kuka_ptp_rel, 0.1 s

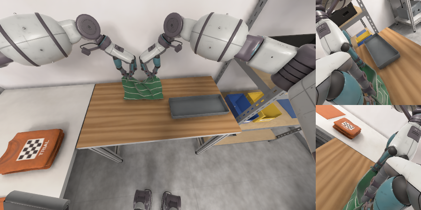R joints 105 25 -84 92 106 -63 -41, 673 113 1022, 0 0 -100, -20 98 0, 0, tips 21 44 153, 29 62 154, 6 59 154. L joints 105 64 -85 108 109 -59 -42, 649 230 1024, 0 0 -100, -20 98 0, 0, tips 21 -45 153, 31 -63 155, 5 -59 154. Torso joints 481. Camera 187 9 1433, 57 7 -82, 13 -99 0

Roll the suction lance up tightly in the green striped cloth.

R: PTP_REL {A1 -0.51, A2 1.05, A3 -0.40, A4 2.58, A5 -1.06, A6 0.92, A7 1.49}
L: PTP_REL {A1 -0.53, A2 1.02, A3 -0.45, A4 2.27, A5 -1.01, A6 1.11, A7 1.11}
L: GRIP(0.4)
